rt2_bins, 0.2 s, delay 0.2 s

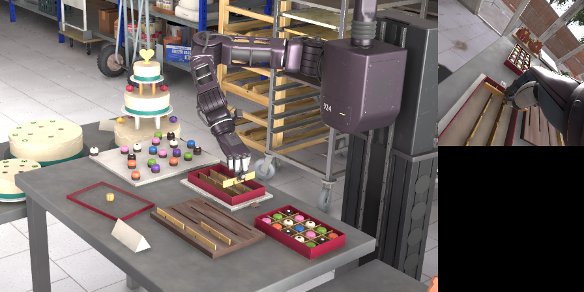R 409 -18 62, -4 3 -100, -6 100 3, 0, tips 12 31 105, 19 43 106, 5 44 105, -8 34 54, -18 33 49. Base. Camera 1372 1408 828, -49 -79 -37, -85 52 3

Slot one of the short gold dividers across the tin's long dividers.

0 128 128 128 128 128 128 255 128 128 128 128 128 128 128 128 128 128 128 128 128 128 128 128 128 128
